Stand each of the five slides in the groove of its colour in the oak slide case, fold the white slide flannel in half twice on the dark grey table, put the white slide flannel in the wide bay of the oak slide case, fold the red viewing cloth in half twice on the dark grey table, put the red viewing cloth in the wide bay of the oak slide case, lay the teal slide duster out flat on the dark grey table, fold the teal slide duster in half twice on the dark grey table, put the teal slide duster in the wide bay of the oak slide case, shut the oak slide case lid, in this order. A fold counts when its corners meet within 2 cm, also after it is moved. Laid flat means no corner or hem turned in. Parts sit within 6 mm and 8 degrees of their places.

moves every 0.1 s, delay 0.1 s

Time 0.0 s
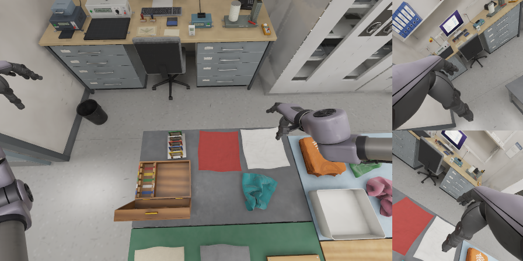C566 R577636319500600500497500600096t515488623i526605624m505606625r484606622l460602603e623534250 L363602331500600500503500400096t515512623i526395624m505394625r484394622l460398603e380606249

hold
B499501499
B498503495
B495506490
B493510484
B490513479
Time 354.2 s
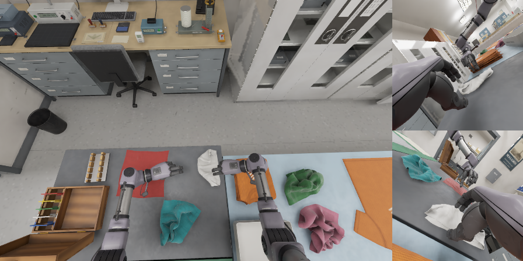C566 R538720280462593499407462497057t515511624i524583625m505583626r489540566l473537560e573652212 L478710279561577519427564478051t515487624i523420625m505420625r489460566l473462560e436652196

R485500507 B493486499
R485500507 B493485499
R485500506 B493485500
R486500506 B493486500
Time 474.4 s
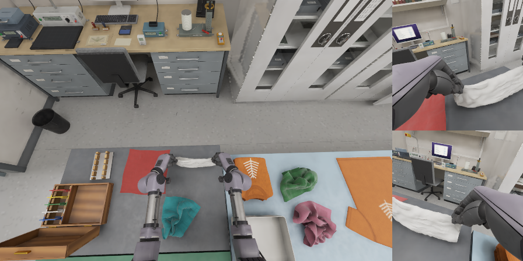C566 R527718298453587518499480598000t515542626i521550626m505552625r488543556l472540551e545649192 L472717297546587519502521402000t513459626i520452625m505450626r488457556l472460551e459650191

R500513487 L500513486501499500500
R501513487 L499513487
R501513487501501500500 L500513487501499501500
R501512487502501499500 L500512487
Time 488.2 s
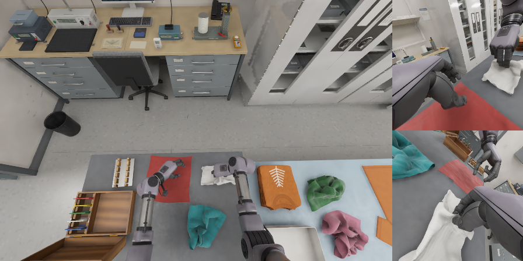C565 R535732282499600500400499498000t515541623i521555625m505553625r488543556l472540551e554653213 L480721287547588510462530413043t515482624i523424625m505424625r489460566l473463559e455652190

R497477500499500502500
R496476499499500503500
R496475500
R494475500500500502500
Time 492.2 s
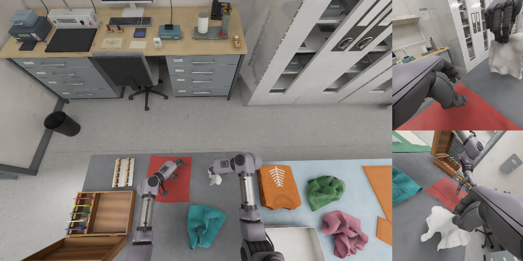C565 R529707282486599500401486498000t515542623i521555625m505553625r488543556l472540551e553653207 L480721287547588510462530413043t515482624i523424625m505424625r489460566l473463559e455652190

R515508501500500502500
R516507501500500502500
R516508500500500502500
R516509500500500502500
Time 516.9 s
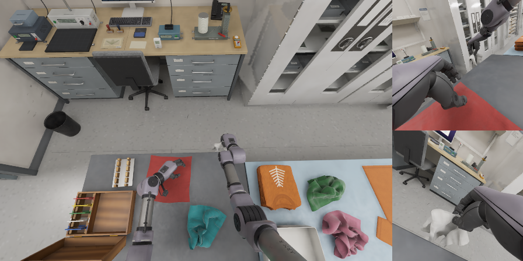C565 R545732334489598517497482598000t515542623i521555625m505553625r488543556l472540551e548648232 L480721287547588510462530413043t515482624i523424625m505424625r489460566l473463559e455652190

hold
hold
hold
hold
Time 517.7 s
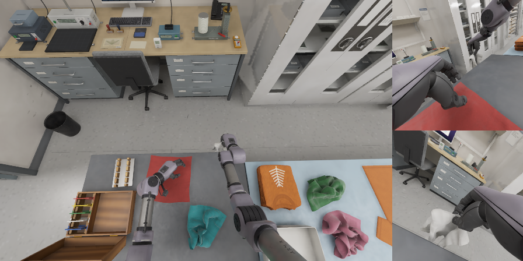C565 R545732334489598517497482598000t515542623i521555625m505553625r488543556l472540551e548648232 L480721287547588510462530413043t515482624i523424625m505424625r489460566l473463559e455652190

hold
R507501500
R513502499
R516502498
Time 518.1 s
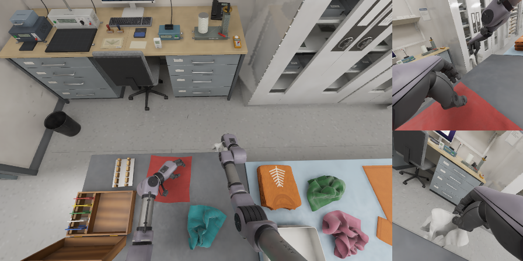C565 R547732334489598517497482598000t515542623i521555625m505553625r488543556l472540551e549648232 L480721287546588510462530413043t515482624i523424625m505424625r489460566l473463559e455652190

R514503497
R513503496
R513503496
R512503493
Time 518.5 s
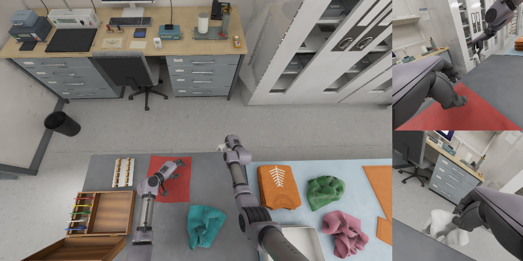C565 R553734332489598517497482598000t515542623i521555625m505553625r488543556l472540551e553649232 L480721287547588510462530413043t515482624i523424625m505424625r489460566l473463559e455652190

R510504491
R506504489
R502502488
R496502487
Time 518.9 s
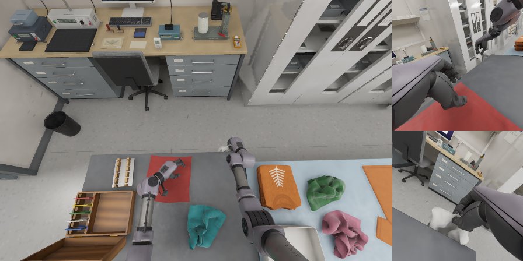C565 R557735328489598517497482598000t515542623i521555625m505553625r488543556l472540551e555650228 L480721287547588510462530413043t515482624i523424625m505424625r489460566l473463559e455652190

R492502487
R491501488
R492500489
R491500489
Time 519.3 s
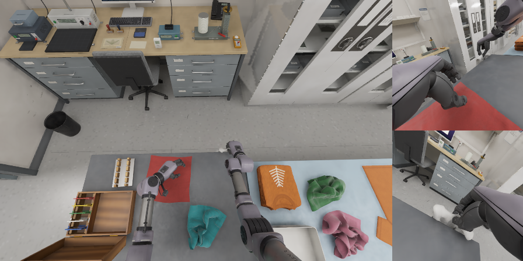C565 R554736323489598517497482598000t515542623i521555625m505553625r488543556l472540551e554651223 L480721287546588510461530413043t515482624i523424625m505424625r489460566l473463559e455652190

R490500490
R489500490
R489500491
R492500495
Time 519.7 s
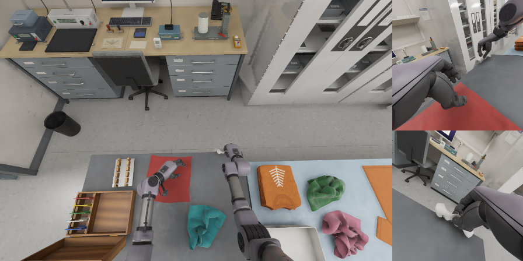C565 R549735318489598517497482598000t515542623i521555625m505553625r488543556l472540551e551652218 L480721287547588510462530413043t515482624i523424625m505424625r489460566l473463559e455652190

hold
R501500500
hold
hold
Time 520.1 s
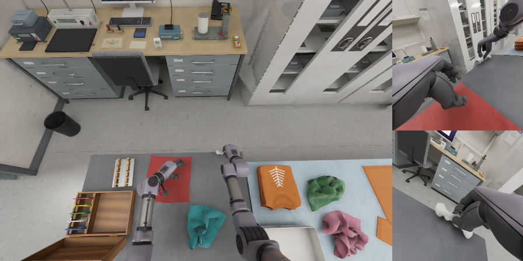C565 R548735318489598517497482598000t515542623i521555625m505553625r488543556l472540551e549652216 L480721287547588510462530413043t515482624i523424625m505424625r489460566l473463559e455652190

hold
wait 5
R497501495
R495501489
R494501486
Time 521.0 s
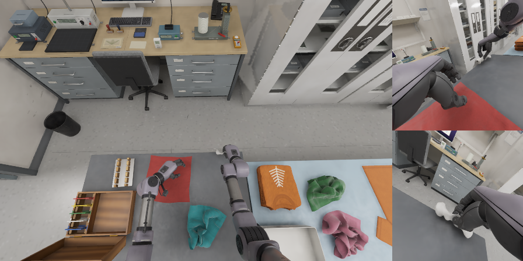C565 R548736317489598517497482598000t515542623i521555625m505553625r488543556l472540551e549652216 L480721287547588510462530413043t515482624i523424625m505424625r489460566l473463559e455652190

R495501486
R496501487
R497501487
R498501487
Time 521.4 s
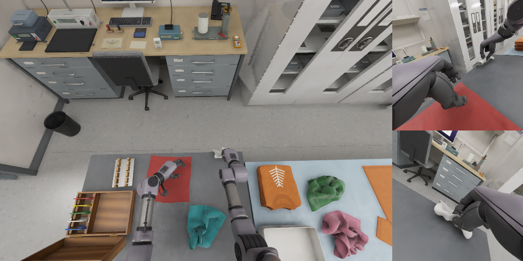C565 R546736311489598517497482598000t515542623i521555625m505553625r488543556l472540551e547652210 L480721287547588510462530413043t515482624i523424625m505424625r489460566l473463559e455652190

R499501487
R500500487
R500501486
R500501486
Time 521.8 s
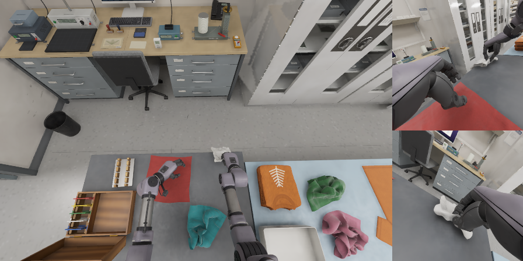C565 R545736305489598517497482598000t515542623i521555625m505553625r488543556l472540551e547652204 L480721287547588510462530413043t515482624i523424625m505424625r489460566l473463559e455652190

R500501486
R500500487
R500501486
R500500486
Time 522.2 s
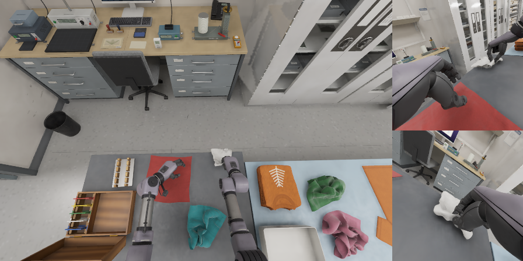C565 R545736299489598517497482598000t515542623i521555625m505553625r488543556l472540551e546652199 L480721287547588510462530413043t515482624i523424625m505424625r489460566l473463559e455652190

R500501486
R500500487
R500500487
R500500487
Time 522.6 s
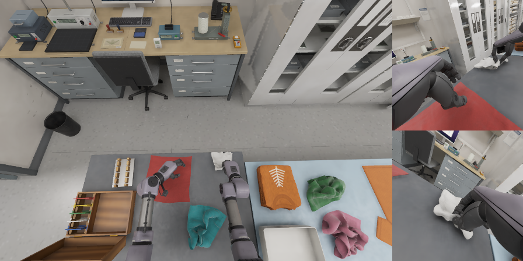C565 R545737293489598517497482598000t515542623i521555625m505553625r488543556l472540551e546651193 L480721287547588510462530413043t515482624i523424625m505424625r489460566l473463559e455652190

R501501486
R501501486
R501500487
R501500487
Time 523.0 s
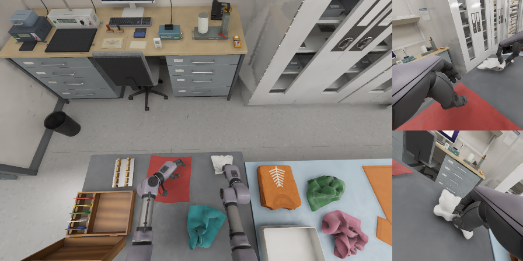C565 R546737287489598517497482598000t515542623i521555625m505553625r488543556l472540551e546650188 L480721287547588510462530413043t515482624i523424625m505424625r489460566l473463559e455652190

R501501487
R501500492
R500500497
R500500500
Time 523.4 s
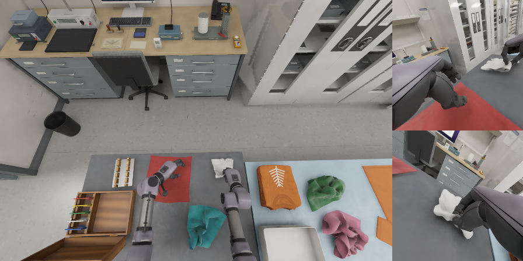C565 R546737283489598517497482598000t515542623i521555625m505553625r488543556l472540551e546649184 L480721287547588510462530413043t515482624i523424625m505424625r489460566l473463559e455652190

hold
hold
hold
R501500495
R502500490499500501500
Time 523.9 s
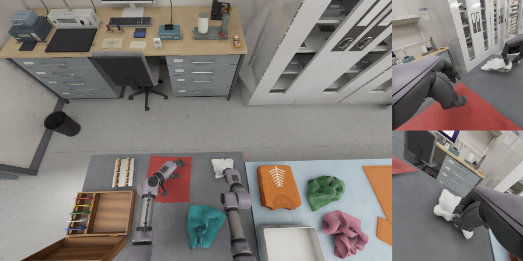C565 R546737282489598517497482598000t515542623i521555625m505553625r488543556l472540551e546649184 L480721287547588510462530413043t515482624i523424625m505424625r489460566l473463559e455652190

R502500486
R503500485499500501500
R503501483499500502500
R503501482
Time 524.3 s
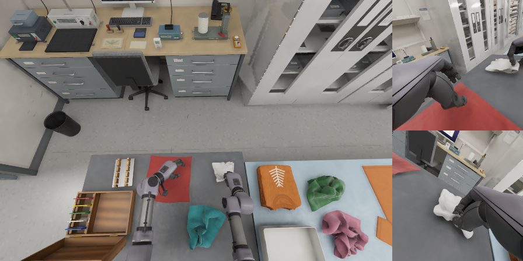C565 R547737276487598516497484599000t515542623i521555625m505553625r488543556l472540551e547648180 L480721287547588510462530413043t515482624i523424625m505424625r489460566l473463559e455652190

R503501481499500501500
R503501481499500502500
R503501482
R503501482499499501500
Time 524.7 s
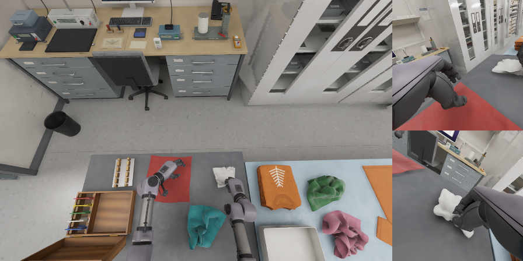C565 R548737268485598515498485599000t515542623i521555625m505553625r488543556l472540551e549646174 L480721287547588510462530413043t515482624i523424625m505424625r489460566l473463559e455652190

R502501482499499502500
R503501484
R503501486
R502501489499500501500
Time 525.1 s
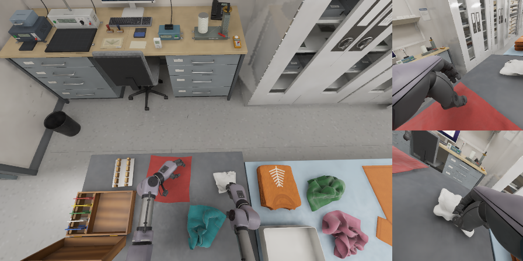C565 R549738261483598514497485599000t515542623i521555625m505553625r488543556l472540551e551644169 L480721287547588510462530413043t515482624i523424625m505424625r489460566l473463559e455652190

R501500494
R500500498
hold
hold
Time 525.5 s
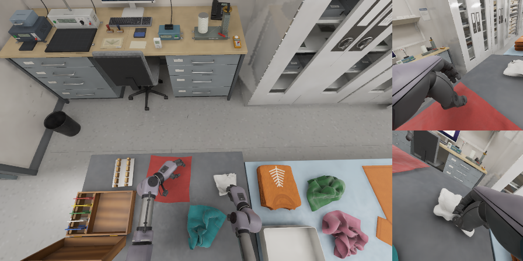C565 R550738258482598513497486599000t515542623i521555625m505553625r488543556l472540551e552643167 L480721287547588510462530413043t515482624i523424625m505424625r489460566l473463559e455652190

hold
Rt502512495i500494498m500496497r500499502l500499502
Rt501494500i501506500m500508500r500499505l500499504
Rt500482501i501514500m500517500r500497507l501498507
Rt500480502i501515500m500517501r500498507
Rm500510501r500499505l500499504
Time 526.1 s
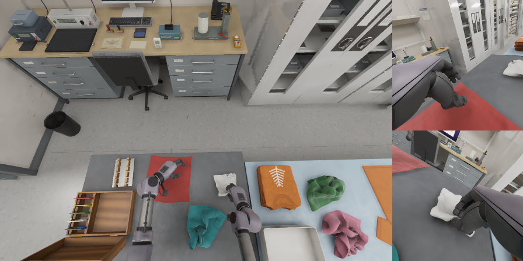C565 R550738258482598513497486599019t515531624i522565625m505565625r489540562l473538557e552643167 L480721287547588510462530413043t515482624i523424625m505424625r489460566l473463559e455652190

Rt500495500i500504500r500500503
Rt500499500
hold
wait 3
R501496496
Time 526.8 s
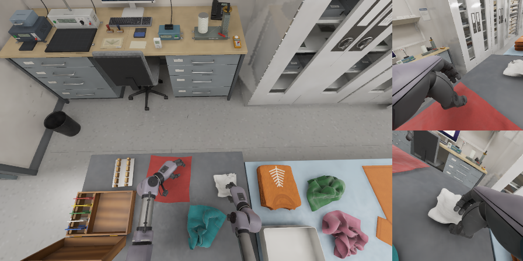C565 R550738258482598513497486599034t515522624i523572625m505571625r489540566l473538559e552643167 L480721287547588510462530413043t515482624i523424625m505424625r489460566l473463559e455652190

R501492493
R500486494
R500482498500499500500
R500485505500493499500
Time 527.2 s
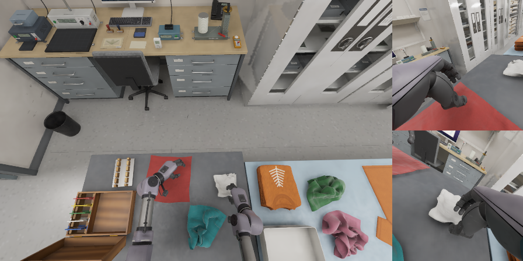C565 R550734256483598513497486599034t515522624i523572625m505571625r489540566l473538559e551641163 L480721287547588510462530413043t515482624i523424625m505424625r489460566l473463559e455652190

R500490510501487498500
R499492513501483498500
R499493512500483498500
R500494512500483497500
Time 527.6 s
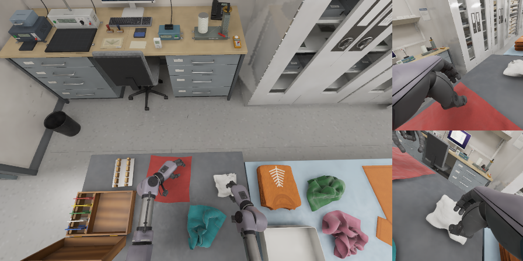C565 R550729260483598511481486597034t515522624i523572625m505571625r489540566l473538559e555642164 L480721287547588510462530413043t515482624i523424625m505424625r489460566l473463559e455652190

R500495512500483497500
R500496513500483498500
R500498512500484498500
R499499512501484497500
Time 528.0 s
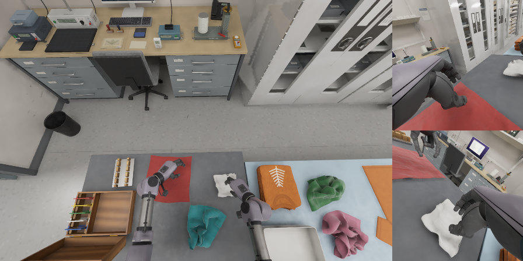C565 R550727265485599507456487589034t515522624i523572625m505571625r489540566l473538559e562645170 L480721287546588510462530413043t515482624i523424625m505424625r489460566l473463559e455652190

R499499513500483497500
R500500513500483498500
R500500513500483498500
R499500512500483498500
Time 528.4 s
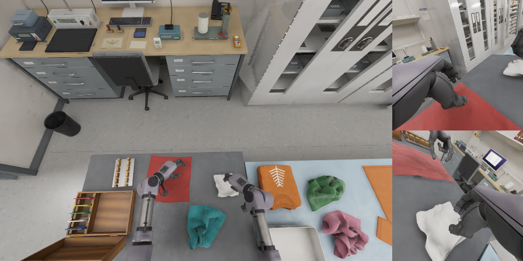C565 R549727270488599504435489575034t515522624i523572625m505571625r489540566l473538559e566648179 L480721287546588510462530413043t515482624i523424625m505424625r489460566l473463559e455652190

R499500513500484497500
R500500513500484497500
R499500513500483497500
R499500513500483498500
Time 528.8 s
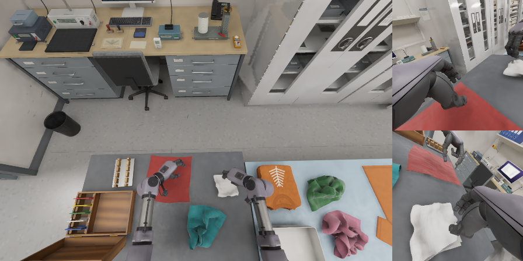C565 R549727275491600502418491557034t515522624i523572625m505571625r489540566l473538559e568651189 L480721287546588510462530413043t515482624i523424625m505424625r489460566l473463559e455652190

R499500513500483498500
R500500513500484497500
R499501514500483497500
R499501514500483497500
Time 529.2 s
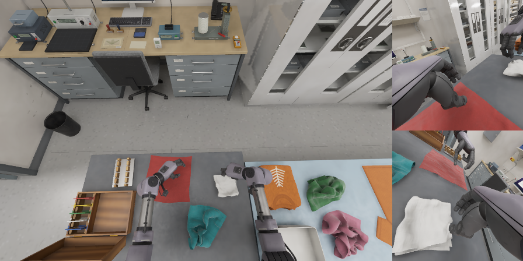C565 R549727281495600500406495534034t515522624i523572625m505571625r489540566l473538559e568652201 L480721287546588510462530413043t515482624i523424625m505424625r489460566l473463559e455652190

R499501514500483497500
R499501513500484497500
R499501513500485498500
R500500508500491499500
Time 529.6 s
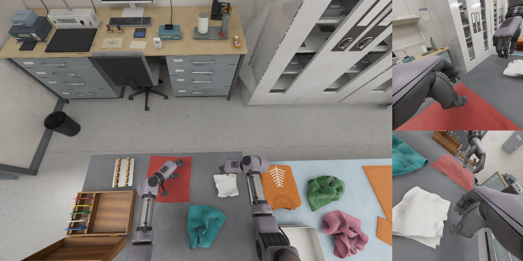C565 R549728287499600500400499509034t515522624i523572625m505571625r489540566l473538559e565653213 L480721287546588510462530413043t515482624i523424625m505424625r489460566l473463559e455652190

R500500503500496499500
hold
hold
R500503496
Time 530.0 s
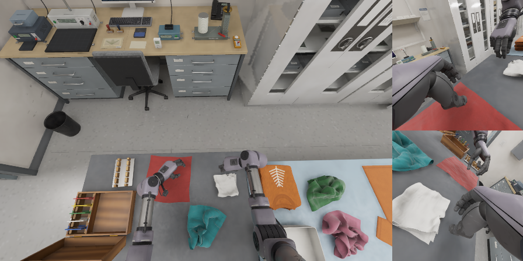C565 R549728289500600500400500500034t515522624i523572625m505571625r489540566l473538559e564652218 L480721287547588510462530413043t515482624i523424625m505424625r489460566l473463559e455652190

R500507491500499500500
R499511488
R499511488500498500500
R500509489
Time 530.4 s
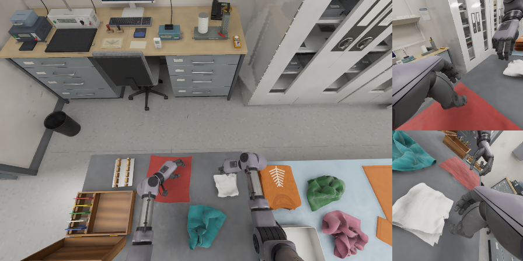C565 R549731286500600500400500499034t515522624i523572625m505571625r489540566l473538559e564652216 L480721287547588510462530413043t515482624i523424625m505424625r489460566l473463559e455652190

R500508490500499500500
R500505494500499500500
hold
hold
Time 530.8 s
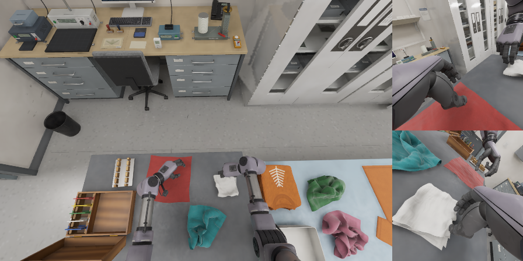C565 R548734282500600500400500497034t515522624i523572625m505571625r489540566l473538559e564653214 L480721287547588510462530413043t515482624i523424625m505424625r489460566l473463559e455652190

hold
hold
R502501497
R504501494
R504503493
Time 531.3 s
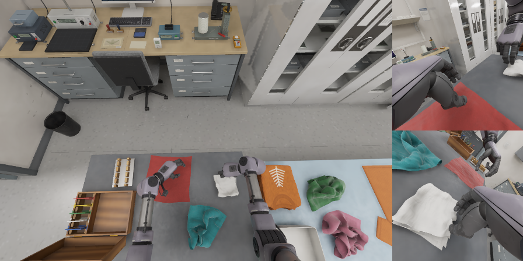C565 R549734281500600500400500497034t515522624i523572625m505571625r489540566l473538559e564653213 L480721287546588510462530413043t515482624i523424625m505424625r489460566l473463559e455652190

R503504494
R502505496
R502506498
R501507500
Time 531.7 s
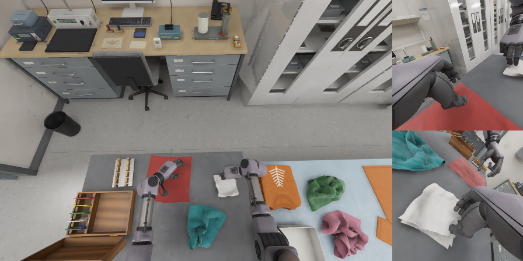C565 R550735279500600500400500497034t515522624i523572625m505571625r489540566l473538559e565653212 L480721287547588510462530413043t515482624i523424625m505424625r489460566l473463559e455652190

R501507500
hold
R500502500
hold
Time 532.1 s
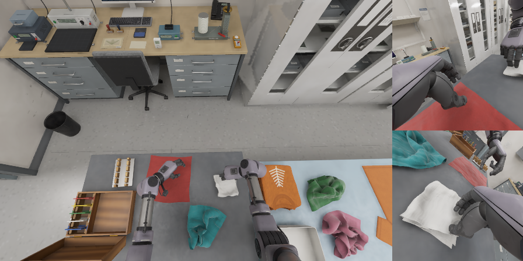C565 R551738279500600500400500497034t515522624i523572625m505571625r489540566l473538559e565653213 L480721287546588510462530413043t515482624i523424625m505424625r489460566l473463559e455652190

hold
Rt500502500i500499500m500498500
Rt500505500i500496500m500495500
Rt500505500m500495500
Rt500505500i500496500m500495500
